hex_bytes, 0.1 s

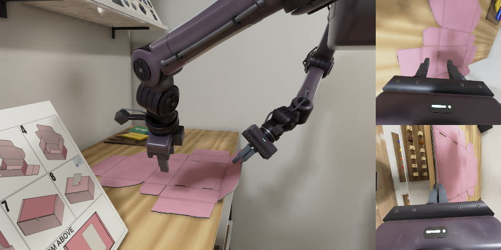R 163 303 890, -74 65 -19, -67 -72 16, 3. L -48 229 690, 5 81 59, 18 -59 79, 45. Base. Camera 1137, 0 20 98, 100 -2 0

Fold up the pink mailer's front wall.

7F280A7E48D27FF84DFFF800800800800800800647800800800
